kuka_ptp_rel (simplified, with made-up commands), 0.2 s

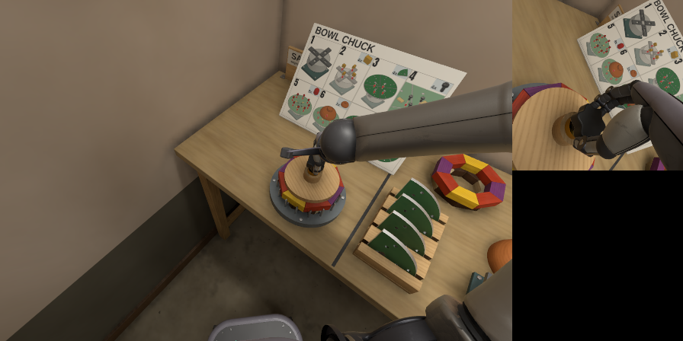R joints 155 36 16 130 -110 -44 104, 457 -188 994, -1 1 -100, 95 -32 -1, 36, tips 12 14 105, 20 63 105, 5 63 105, -8 36 47. Torso joints 788. Base. Head -6 54. Camera 122 -11 1450, 58 -6 -81, -10 -100 0

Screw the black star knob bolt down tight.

PTP_REL {A1 -4.77, A2 -6.10, A3 4.75, A4 -5.42, A5 12.58, A6 -11.06, A7 14.69}
GRIP(21.2)
